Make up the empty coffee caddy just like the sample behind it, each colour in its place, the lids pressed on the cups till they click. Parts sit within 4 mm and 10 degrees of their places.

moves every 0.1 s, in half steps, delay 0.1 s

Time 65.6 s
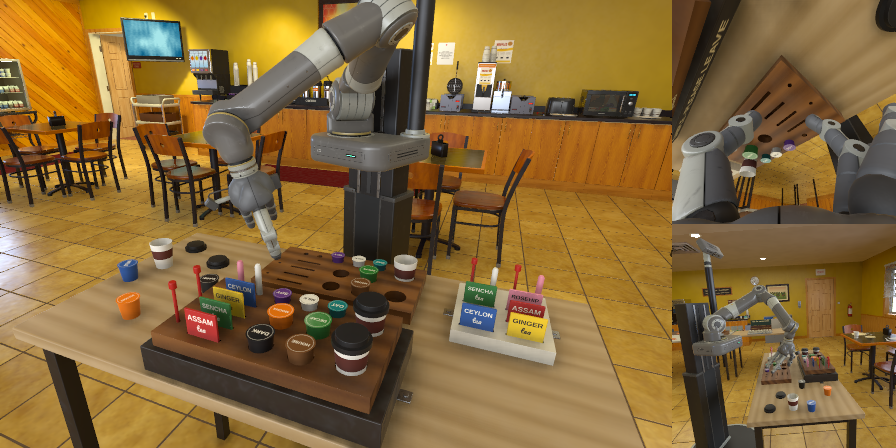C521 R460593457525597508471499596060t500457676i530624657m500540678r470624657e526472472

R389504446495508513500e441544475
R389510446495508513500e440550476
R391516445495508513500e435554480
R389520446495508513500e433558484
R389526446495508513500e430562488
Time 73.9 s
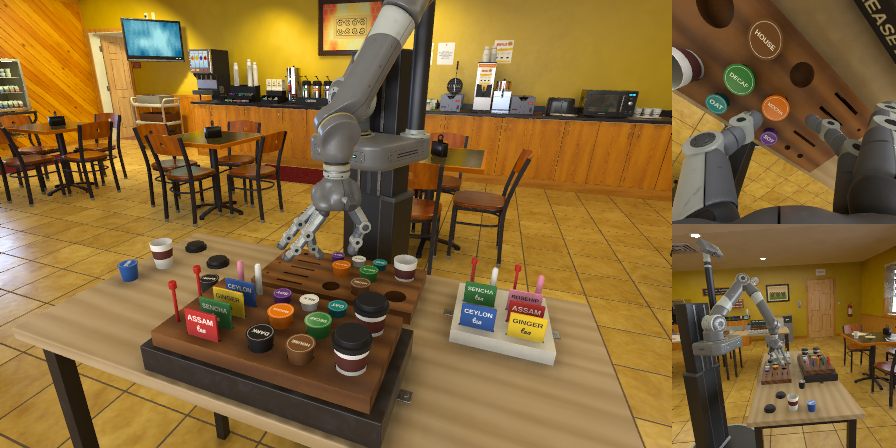C521 R500597459500600499404500472058t500458676i530619662m500540678r470623658e546449497

R391500481500488500500i500503497e439520455
R382500478500488500500i500503497e434524454
R379500477501488502500i500507494
R379500477501488502500
R380500479498486501500i500508493
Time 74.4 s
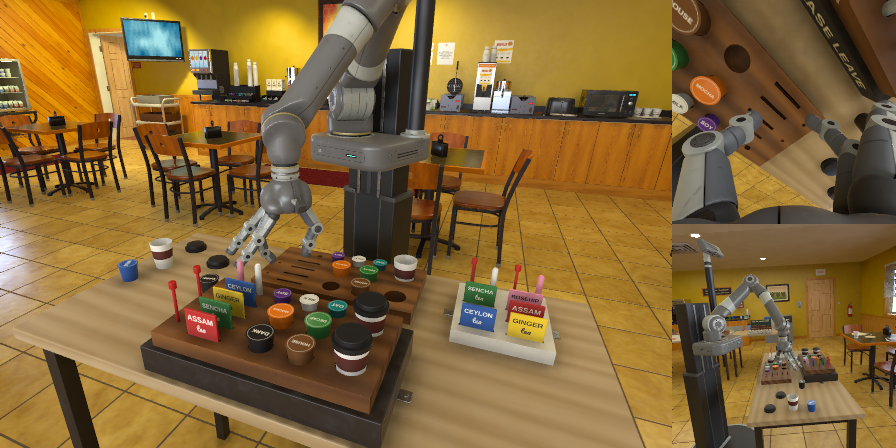C521 R471597454500600500408501461058t500458676i530618663m500540678r470625657e528454485

R380502479498486501500i500503497
R383504479498488501500
R397514482498490501500e431540475
R416524485498492501500
R439526489498494501500
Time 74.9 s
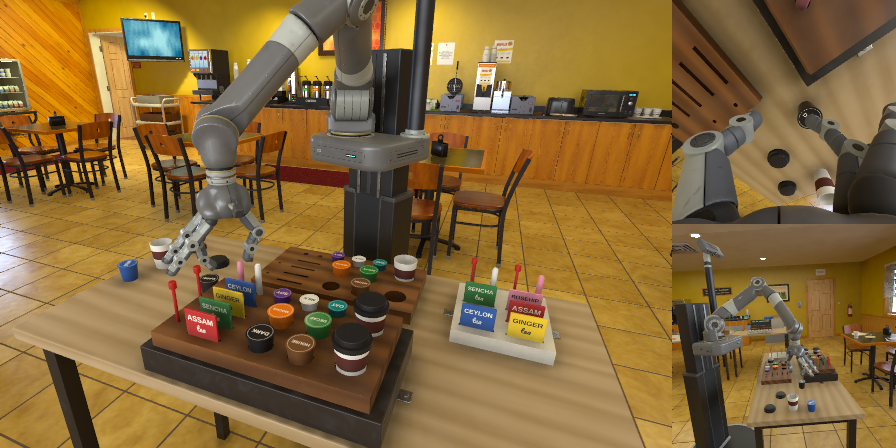C521 R439598448501600500413501450058t500458676i530624657m500540678r470625657e506463477

R460520491500496503500
R479512495
hold
hold
hold
